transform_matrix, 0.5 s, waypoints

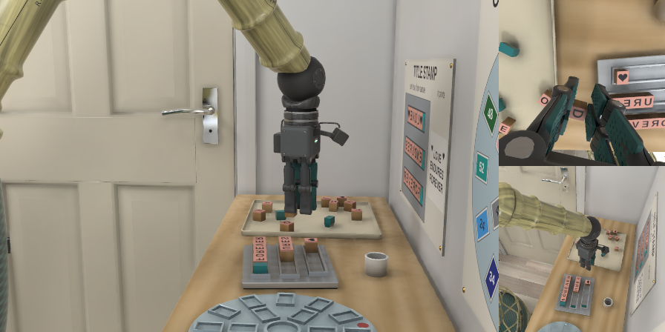R 704 -131 887, 1 0 -100, -75 -66 -1, 21. Camera 147 -1005 1150, 45 87 -18, 89 -46 -1
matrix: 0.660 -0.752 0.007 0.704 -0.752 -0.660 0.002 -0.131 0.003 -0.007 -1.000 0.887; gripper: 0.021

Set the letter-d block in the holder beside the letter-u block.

matrix: -0.208 -0.978 -0.002 0.626 -0.978 0.208 -0.003 -0.224 0.003 0.001 -1.000 0.882; gripper: 0.018
